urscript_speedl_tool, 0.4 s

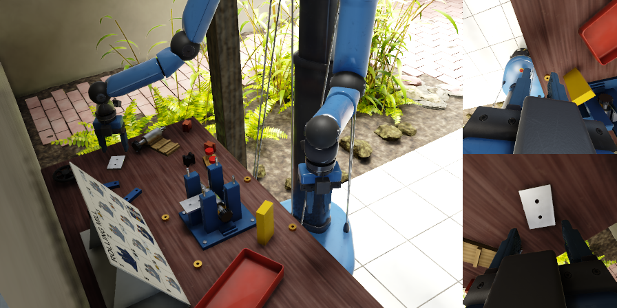R -480 922 1321, 0 100 0, -100 0 3, 68. L 161 797 837, 0 100 0, -100 0 -4, 30. Base. Camera 1778, -4 60 80, 100 7 0

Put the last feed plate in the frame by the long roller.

speedl(in_tool([0.003, 0.003, 0.066, 0.00, 0.00, 0.00]), a=5) # right
rq_move(70) # right
speedl(in_tool([0.000, 0.000, 0.000, 0.00, 0.00, 0.00]), a=5) # left
rq_move(174) # left
set_base([0.000, 0.000, 0.000])
